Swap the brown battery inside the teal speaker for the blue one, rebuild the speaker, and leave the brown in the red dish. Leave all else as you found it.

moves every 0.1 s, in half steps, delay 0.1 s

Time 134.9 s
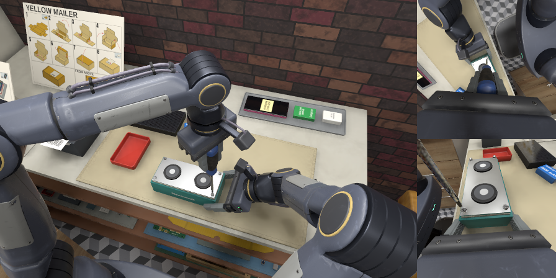C552 R494680347423558527533500595090e543584283 L495628339501600500424501435029e421570312

hold
hold
R497500499502500499520
hold
hold
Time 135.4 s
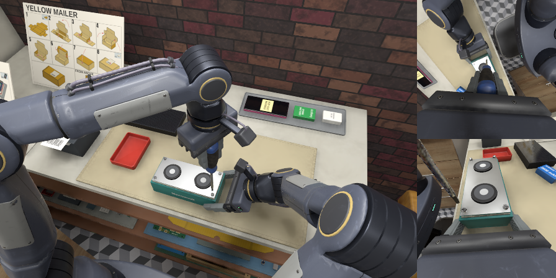C552 R494680347423558527533500595090e543584283 L496627339500600500424500435029e422570312

R497500499
hold
hold
L499498498500508500500
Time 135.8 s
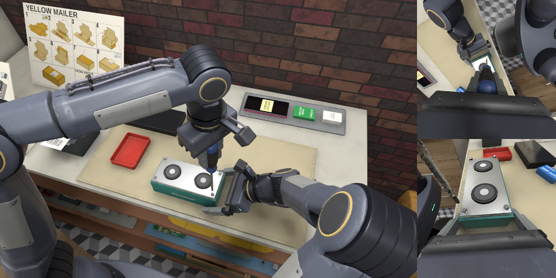C552 R494680347423558527533499595110e543584283 L496627339500600500424500435029e422570312

L499498498500546500500
L497498499500586500500
L497498499500606500500
R501496497 L499498498500610500500
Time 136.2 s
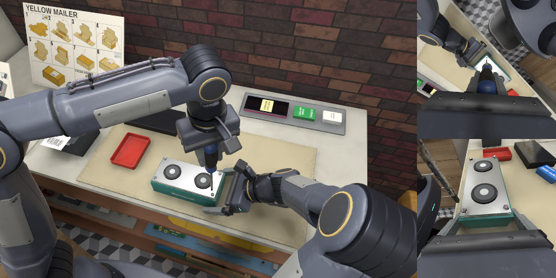C552 R494680347423558527533499595110e543584283 L496627339500600500403500474029e421571313

R513486494 L499498498500610500500
R526472489 L498498497500610500500
R539456486 L498498497500610500500
R544442482500498500460 L499500498500608500500
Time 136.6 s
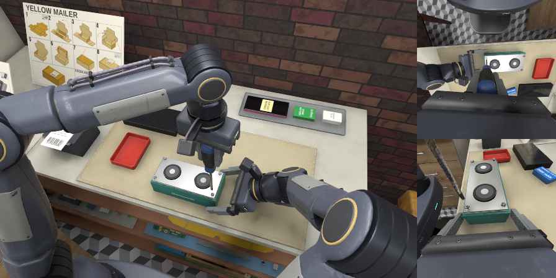C552 R499674346423558527533499595110e543581277 L496627338500600500422500563029e420572318

R535424488499496498460 L499500498500610500500
R523412494499494498460 L497498499500608500500
R518404502499484496460 L497498499500612500500
R521408505498472494466 L499498498501610497500e494510526
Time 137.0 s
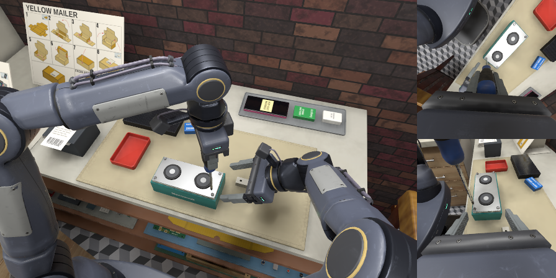C552 R506658344423559524529499596079e540577269 L495627339500600500484500599029e419574321

R523408509498466494500 L499500498499610498500
R523412509499466496500 L497500499500608500500
R525412507501466497500 L499498498502610499500
R523416506500466500500 L499496498502604499500
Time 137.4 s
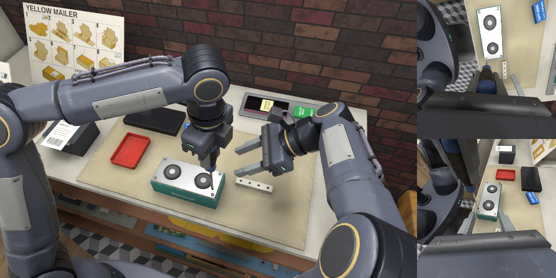C552 R511638346422563504505499600052e538576270 L496627339500600499563500578029e418576326

R518432505499472503500 L498484501502566496500
R512450504499480503500 L501472502503528491500
R504472502 L505478504505514482500
R500490500500496500500 L508494509505516472500
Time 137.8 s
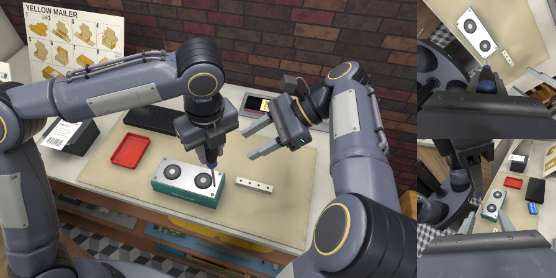C552 R516625347423563490486500599052e539579278 L496623339505600501589495545029e417577328

L510504510506516469500
L508508509508516470500
L508508509510518472500
L510506510511518470500
